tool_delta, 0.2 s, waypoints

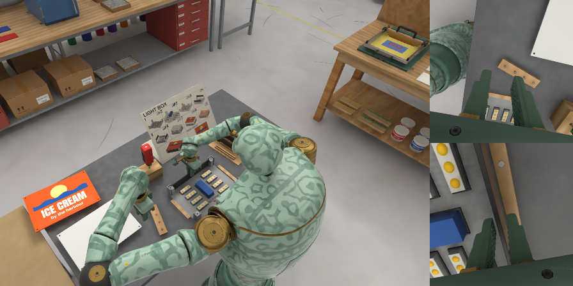R -58 1258 957, 0 100 0, -70 0 71, 15. L -210 998 564, 0 100 -1, -70 0 71, 25. Base. Camera 1305, 4 73 68, 100 -5 0

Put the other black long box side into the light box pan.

R499500460500500500516 L499499500500500501500 B500500500
